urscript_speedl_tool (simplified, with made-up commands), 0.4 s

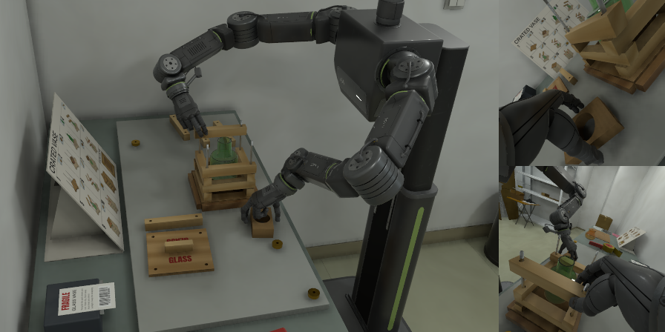R -97 758 1395, 41 91 0, 25 -11 -96, 17, tips 13 23 105, 20 53 106, 5 52 106, -9 36 47, -18 35 43. L 79 902 1186, 0 100 0, 100 0 6, 72, tips 13 3 105, 20 -82 105, 6 -81 106, -9 -34 55, -18 -33 50. Base. Camera 1788, 3 53 85, 100 -5 0

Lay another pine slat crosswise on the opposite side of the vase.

right: speedl(in_tool([-0.035, -0.009, 0.080, -0.01, 0.01, 0.00]), a=5)
right: rq_move(248)
right: set_thumb([0.000, 0.000, 0.000])
right: set_index([0.000, 0.000, 0.000])
right: set_middle([0.000, 0.000, 0.000])
right: set_ring([0.000, 0.000, 0.000])
right: set_little([0.000, 0.000, 0.000])
left: speedl(in_tool([0.000, 0.000, 0.002, 0.00, 0.00, 0.00]), a=5)
left: rq_move(26)
left: set_thumb([0.000, 0.000, 0.000])
left: set_index([0.000, 0.000, 0.000])
left: set_middle([0.000, 0.000, 0.000])
left: set_ring([0.000, 0.000, 0.000])
left: set_little([0.000, 0.000, 0.000])
set_base([0.000, 0.000, 0.000])
